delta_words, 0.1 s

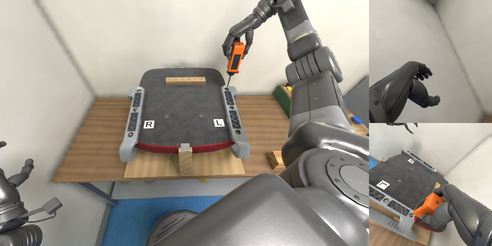R 208 277 590, 0 100 -6, -100 0 -1, 36, tips 20 20 124, 23 72 125, 6 71 125, -10 43 56, -22 41 51. L -464 359 184, -39 29 87, 35 93 -15, 60, tips 15 -9 124, 21 -84 125, 4 -84 125, -13 -85 121, -28 -87 109. Base. Head -29 50. Camera 711, 0 77 64, 100 0 0

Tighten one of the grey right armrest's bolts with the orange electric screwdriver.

R up 5 ccw 2 close 15t501533489i499484496m500487495r500500500l500500500 L right 0 close 1t501499500i500500500m500499499 B500500500 E500500
